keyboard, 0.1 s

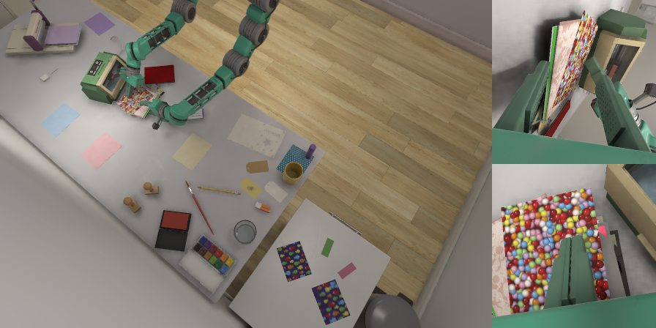R -603 1210 863, -37 79 -49, -79 0 61, 0. L -495 1187 787, -80 41 43, -36 -91 20, 55. Base. Camera 2072, 0 93 38, 100 0 0

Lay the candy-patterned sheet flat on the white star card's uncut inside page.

R> f1 w1
